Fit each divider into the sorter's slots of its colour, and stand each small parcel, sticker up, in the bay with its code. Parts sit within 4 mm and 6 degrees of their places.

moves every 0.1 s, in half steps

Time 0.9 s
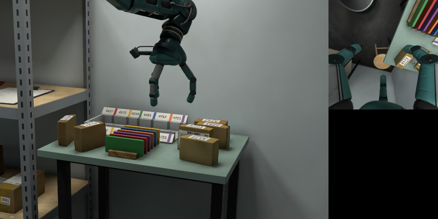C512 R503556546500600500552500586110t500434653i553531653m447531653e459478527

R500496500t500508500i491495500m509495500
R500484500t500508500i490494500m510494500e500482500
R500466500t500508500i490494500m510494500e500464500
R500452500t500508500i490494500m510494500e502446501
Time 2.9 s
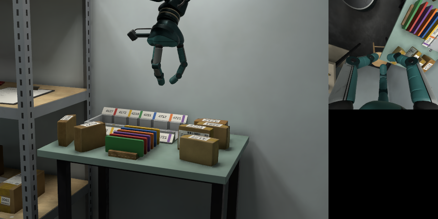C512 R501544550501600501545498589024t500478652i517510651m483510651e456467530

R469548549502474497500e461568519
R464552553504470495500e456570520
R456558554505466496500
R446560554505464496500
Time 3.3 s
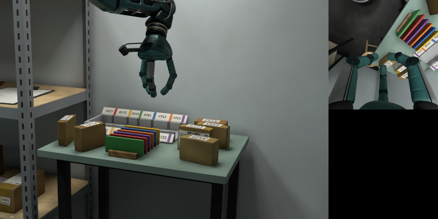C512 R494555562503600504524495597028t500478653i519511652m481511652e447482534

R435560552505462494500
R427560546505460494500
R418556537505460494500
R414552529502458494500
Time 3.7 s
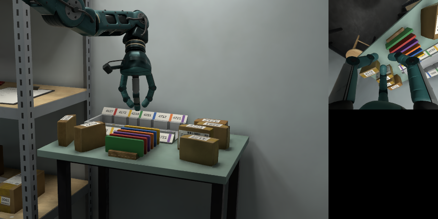C512 R479567572506599509495492600028t500478653i519511652m481511652e433501534

R410550518502458494500
R409544510502458494500
R408538497502460494500
R411530490502462494500
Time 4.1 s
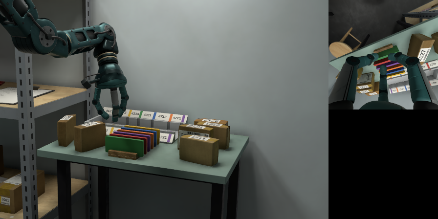C512 R460577574507599511466492594028t500478653i519511652m481511652e416517527

R417524482502464494500
R423518476501466496500
R431512472499470494500
R438508472499472494500
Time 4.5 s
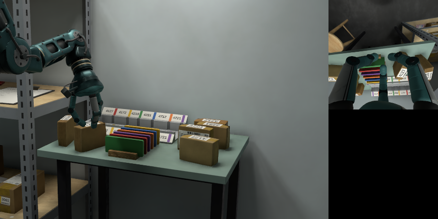C512 R444581569508599514444493582028t500478653i519511652m481511652e403527516

R447504471501476496500
R457502474500480497500
R468500476500484497500
R476498482498486499500
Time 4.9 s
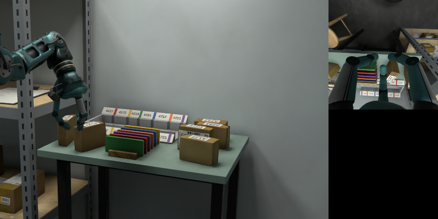C512 R435581564509599515433495574028t500478653i519511652m481511652e396532506

R484498488
R492500494500496500500
hold
hold
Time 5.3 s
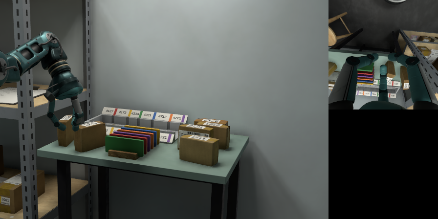C512 R432581562509598515429496570028t500478653i519511652m481511652e395533504

hold
B502500500
B510500498
B522500497
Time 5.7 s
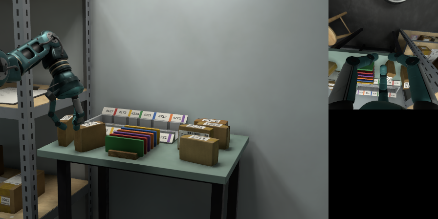C512 R433581563509598515429496570028t500478653i519511652m481511652e396533505

B534500494
B545500493
B555499491
B562499490
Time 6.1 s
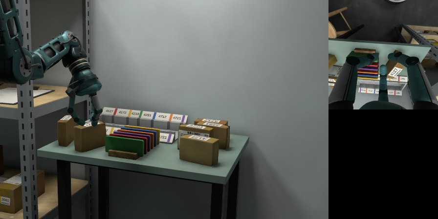C512 R446581579509598515431496572028t500478653i519511652m481511652e406533519

R502500501 B567499490
B569499491
B569499490
B566499490
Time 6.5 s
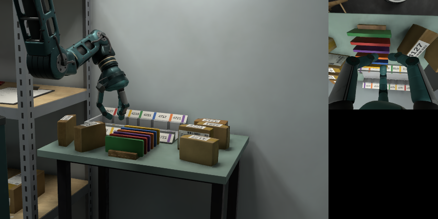C512 R465581601510598514433496574028t500478653i519511652m481511652e422533542

B561499491
B554500492
B545500494
B535500495
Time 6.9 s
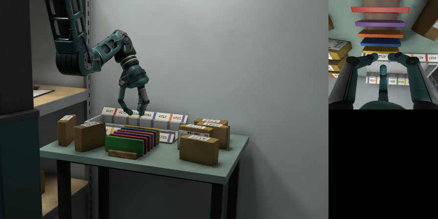C512 R479581618510599514434496575028t500478653i519511652m481511652e436533560

B523500495
B511500498
hold
hold
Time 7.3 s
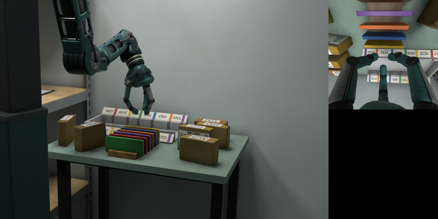C512 R482581621510599514435496576028t500478653i519511652m481511652e440533565

hold
hold
hold
R505502504496500502500
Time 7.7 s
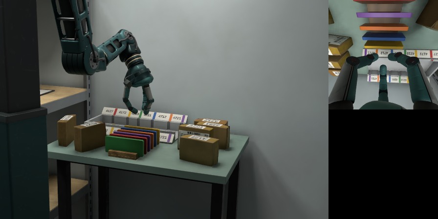C512 R482581620510599514435496576028t500478653i519511652m481511652e440533565

R504502501495500504500
R504510498490500507500
R504522495487500511500
R502530497485500511500
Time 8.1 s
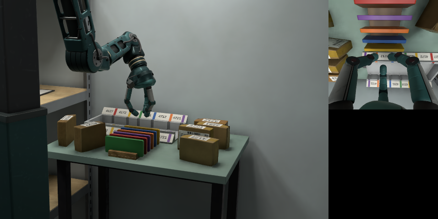C512 R483584619504600507435498576028t500478653i519511652m481511652e442532569

R501530498486502509500
R500522500490502507500
R500512500495500504500
R498506499
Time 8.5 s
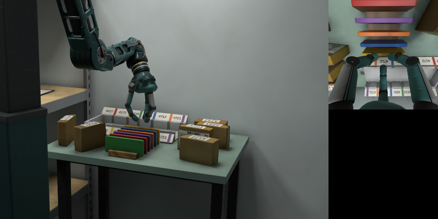C512 R483588619500600500435500576028t500478653i519511652m481511652e444530572

R498500499500500500500
hold
hold
R500514500
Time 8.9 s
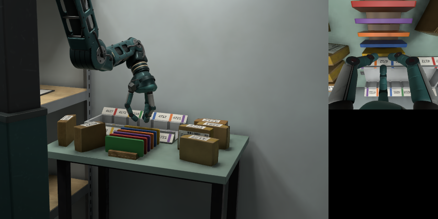C512 R483588619500600500436500576028t500478653i519511652m481511652e444530573

R498526499
R498534499
R498532499
R500528500
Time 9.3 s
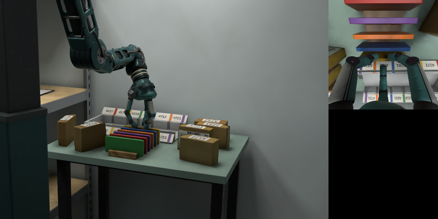C512 R482595619500600500435500576028t500478653i519511652m481511652e444530573

R500522500
R500516500
R500510500
hold
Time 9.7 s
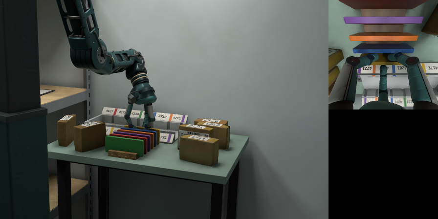C512 R482598619500600500436500576028t500478653i519511652m481511652e445530573

hold
hold
Rt500506500i496498500m504498500
Rt500511500i491495500m509495500
Rt500504498i495497498m505497498
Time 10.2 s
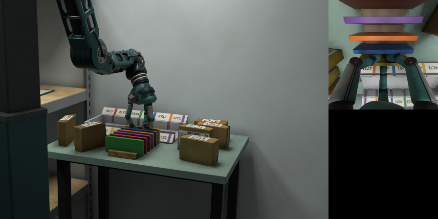C512 R482598619500600500436500576016t500485653i514508652m485508653e445530573

Rt500510495i487492493m513492493
Rt500515492i482490489m519489488
R501500498t500515493i482490489m520489488
R500500497i485491491
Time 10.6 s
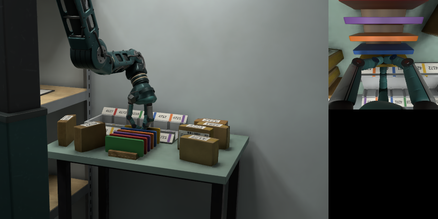C512 R482598619500600500435500576006t500492649i508504649m486508652e445530573

R500498497
R498488499
R500474500500498500500
R498460506500492500500
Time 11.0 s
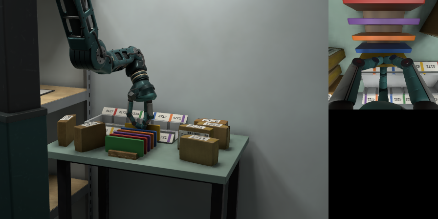C512 R482594619500600500435500576005t500492649i507504649m485508652e444530572

R494456518500482500500
R489460529500472500500
R485470534503464500500
R483480537503462500500
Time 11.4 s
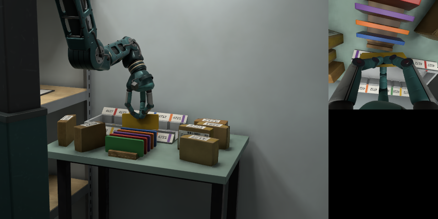C512 R480587625500600501420499560005t500492649i507504649m485508652e443530573

R483488537503462500500
R483490540503462500500
R483492537502460501500
R482494539502460501500
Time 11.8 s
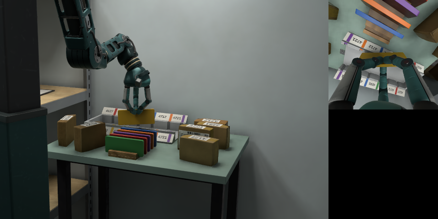C512 R476585632499600502407499536005t500492649i507504649m485508652e441530574

R483498540503462500500
R483498540504462501500
R483500537503462502500
R483500537502462501500
